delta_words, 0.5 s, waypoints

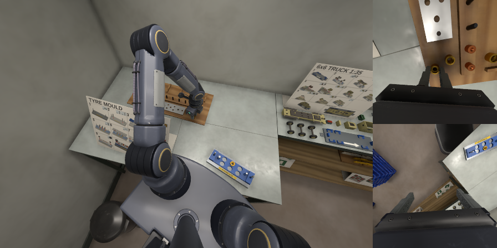R 558 416 -13, 0 100 0, -62 0 78, 110. L 45 757 468, 0 100 0, 56 0 83, 23. Base. Head 35 61. Camera 1574, 0 88 48, 100 0 0

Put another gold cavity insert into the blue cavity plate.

R right 0 L right 18 up 79 near 25 close 23 B500500500 E499499
